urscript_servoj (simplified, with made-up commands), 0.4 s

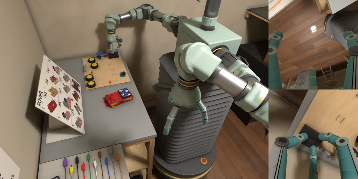R joints 63 82 -67 91 -126 103 153, 395 -563 67, 0 1 -100, 100 4 0, 31, tips 0 -24 147, 20 11 147, -21 12 146. L joints 133 72 -101 120 -117 140 -93, 332 368 313, 0 0 -100, 0 -100 0, 142, tips 0 82 147, 71 -41 147, -71 -41 147. Torso joints 329. Base. Camera 596 734 825, -20 -72 -67, -96 29 -2
right: servoj([1.0921, 1.4325, -1.1717, 1.5888, -2.1932, 1.8044, 2.6785])
right: rq_move(199)
right: set_thumb([0.000, -0.024, 0.147])
right: set_index([0.020, 0.011, 0.147])
right: set_middle([-0.021, 0.012, 0.146])
left: servoj([2.3218, 1.2526, -1.7574, 2.0931, -2.0398, 2.4497, -1.6170])
left: rq_move(0)
left: set_thumb([0.000, 0.082, 0.147])
left: set_index([0.071, -0.041, 0.147])
left: set_middle([-0.071, -0.041, 0.147])
set_torso([0.329])
set_base([0.000, 0.000, 0.0000])

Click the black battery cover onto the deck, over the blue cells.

right: servoj([1.0821, 1.4419, -1.1643, 1.5135, -2.1841, 1.7893, 2.6862])
right: set_thumb([0.000, -0.023, 0.147])
right: set_middle([-0.021, 0.012, 0.147])
